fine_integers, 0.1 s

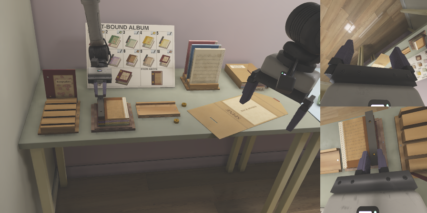R 210 -439 83, 58 45 -67, 61 -79 0, 21. L 473 183 389, 9 -14 -99, -24 -96 12, 94. Base. Camera 1021 177 693, -77 -33 -54, -45 89 9
20982,-43914,8315,-25117,-8629,-11088,2079,47262,18271,38914,29863,-3481,1592,9400,0,0,0

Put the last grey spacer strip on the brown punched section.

20972,-44012,7716,-25129,-8633,-11098,1689,47266,18265,38919,29861,-3481,1593,9400,2,-2,0
